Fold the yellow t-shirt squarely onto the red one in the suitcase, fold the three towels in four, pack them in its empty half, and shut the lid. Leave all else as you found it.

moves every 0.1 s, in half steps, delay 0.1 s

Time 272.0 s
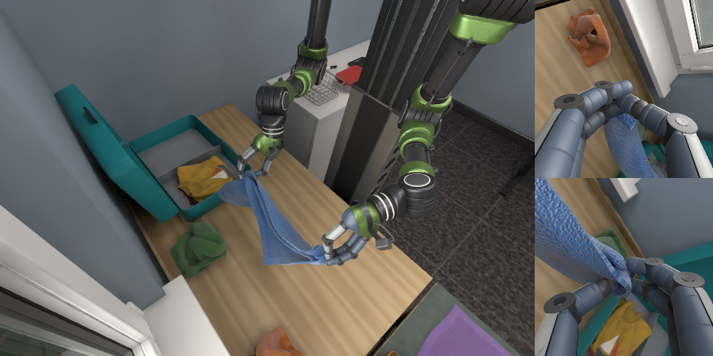C550 R489660383445566448423437502000t500494641i512510645m488506643e544627489 L538645318446573458419442503000t500500640i512500643m488498644e619623419

R514572494488496476500 L469464543
R515572492488496476500 L469464543494506500500
R515572492489496474500 L470464541
R515572492489496474500i500477488 L470466541494504500500
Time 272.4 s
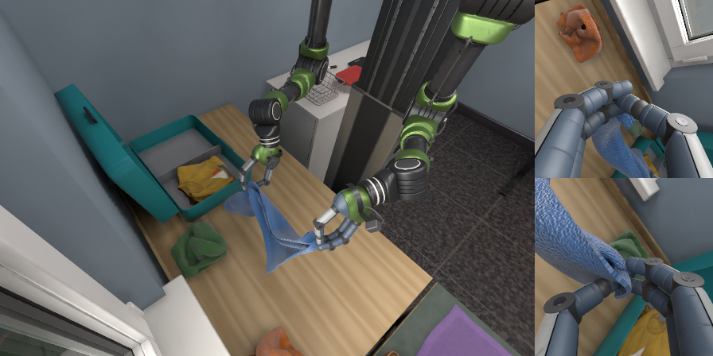C550 R491672382455569443415448504000t500494641i512510645m488506644e544627489 L533640324445572457419442507000t500500640i512500643m488498644e623623420

R515572492491496475500t500522486 L470466541493504502500
R515572490490496476500 L469464543493506502500
R515572490490496476500 L469466545
R518570488488498476500 L469466545494506500500
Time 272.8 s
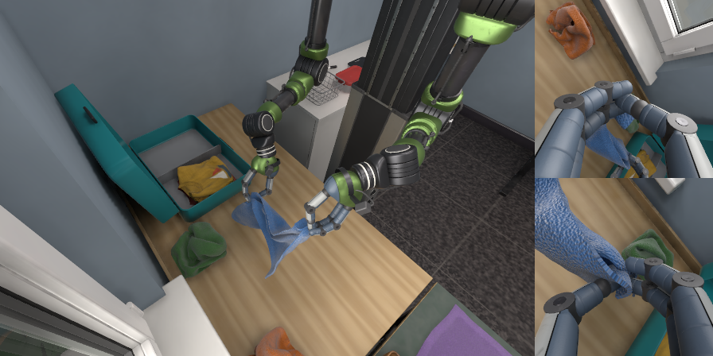C550 R493683380466571438408460504000t500494641i512510645m488506644e543627487 L528635331444570456419442511000t500500640i512500643m488498644e627622419

R519570485488498476500 L468468547494506500500
R522568481491500475500i500478489 L466468549492506500500
R525566478491500475500 L466470549494506498500
R528564475491500475500 L463472550492508498500
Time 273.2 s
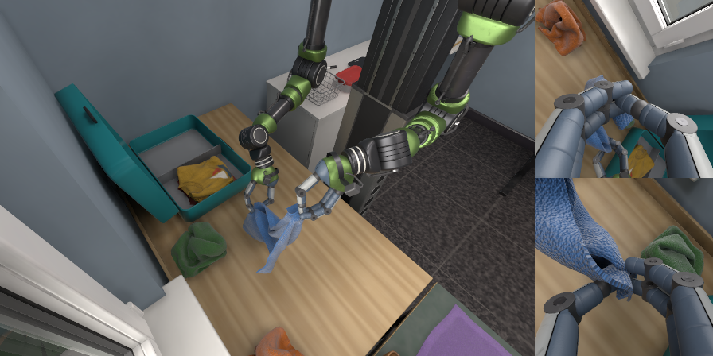C550 R496695377476571434404473506000t500494641i512509645m488506644e540627482 L522630338443569455419443516000t500500640i512500643m488498644e631622416

R528564475490500476500 L463472550492508498500
R528564473490500476500 L463472552492508498500
R528564473490500476500 L465472552492508498500
R528562475491502475500 L465472550494508498500
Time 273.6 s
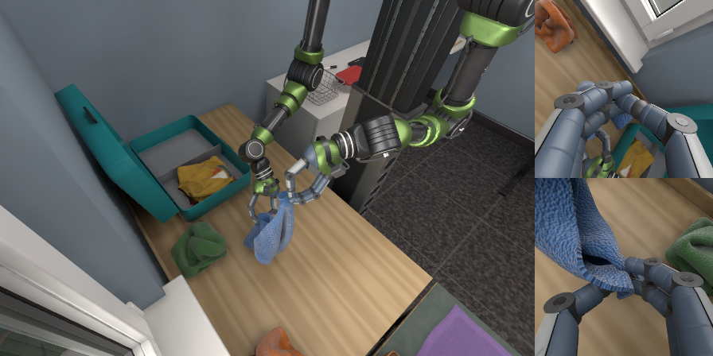C550 R501705373485570430401486507000t500494641i512509645m488506644e536627476 L516626346442568455419445521000t500500640i512500643m488498644e633622410

R525558476492502477500 L468474547494506498500
R522552479493502479500 L472478542494506498500
R519542483494500484500 L475480537
R513528489 L484486527
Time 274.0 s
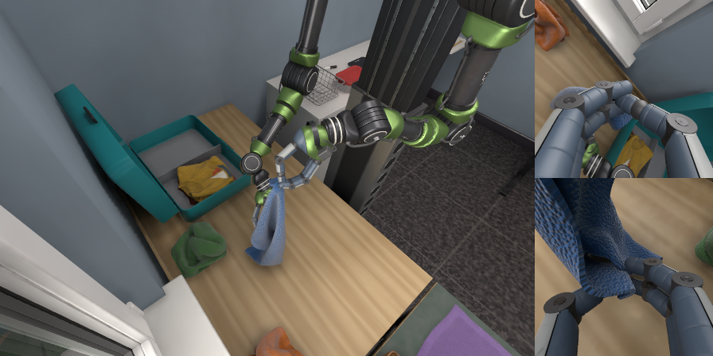C550 R505715368493568427400499508000t500494641i512509645m488506644e530625467 L511622353441567455419447526000t500500640i512500643m488498644e632623405

hold
hold
hold
L501498502
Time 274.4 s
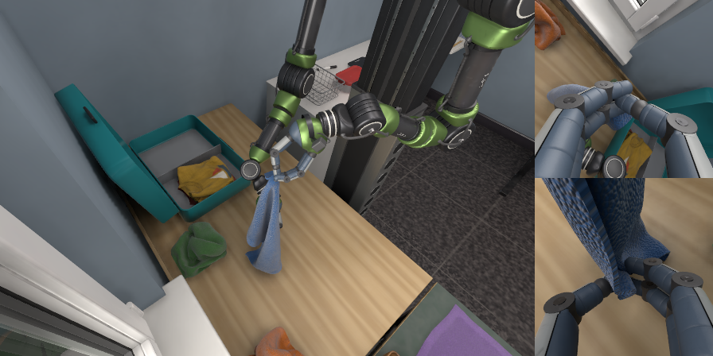C550 R506717367496567426400502508000t500494641i512509645m488506644e528625465 L509621355441567455419447527000t500500640i512500643m488498644e632624404

hold
hold
Rt500522487i500479489m500483491
Rt500513494i500487494m500490496
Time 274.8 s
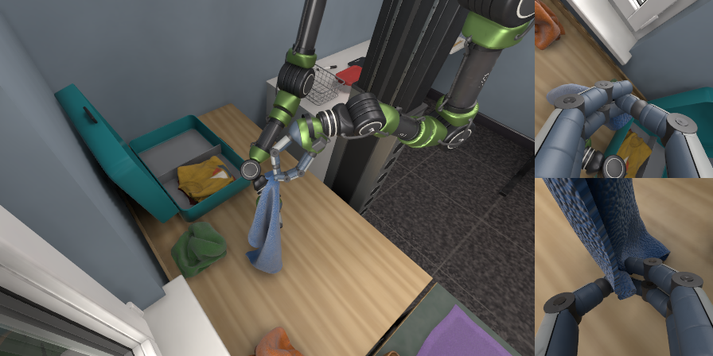C550 R506717367496567426400502508000t500494641i512509645m488506644e528625465 L509621355441567455419447527000t500500640i512500643m488498644e632624404

Rt500496502i500501500m500505501
Rt500487505i500509502m500512503
Rt500485505i500510502m500513503
Rt500486503i500510501m500511502
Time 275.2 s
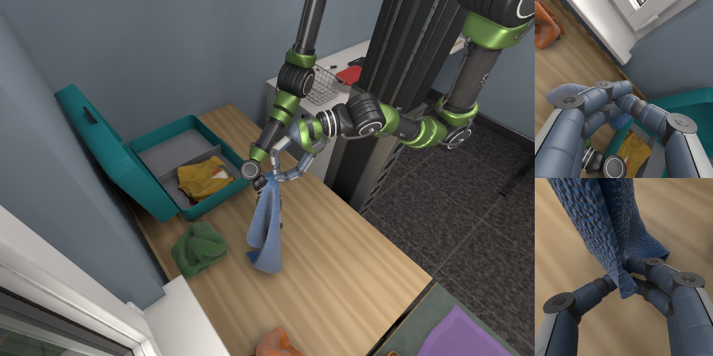C550 R506717367496567426400502508008t500488644i512513646m488512645e528625465 L509621355441567455419447527000t500500640i512500643m488498644e632624404

Rt500495501i500504501m500505501
Ri500501500m500501500
Rt500498500i500502500m500503500
hold
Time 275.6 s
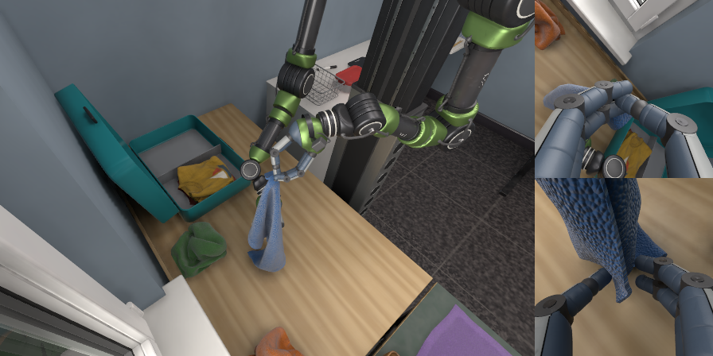C550 R506717367496567426400502508023t500479646i512520647m488519647e528625465 L509621355441567455419447527000t500500640i512500643m488498644e632624404

hold
hold
Ri500502500m500501500
hold
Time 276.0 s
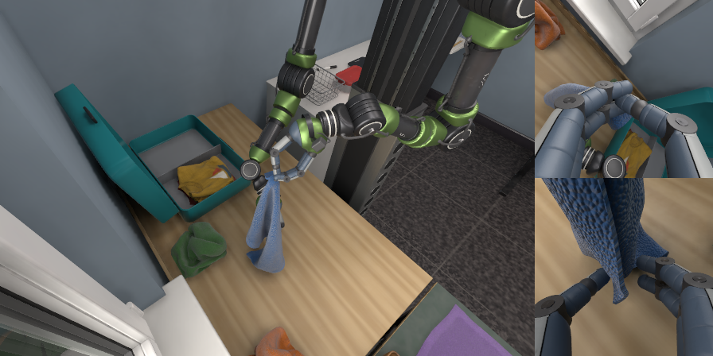C550 R506717367496567426400502508028t500477646i512522647m488522647e528625465 L509621355441567455419447527000t500500640i512500643m488498644e632624404

hold
hold
hold
hold
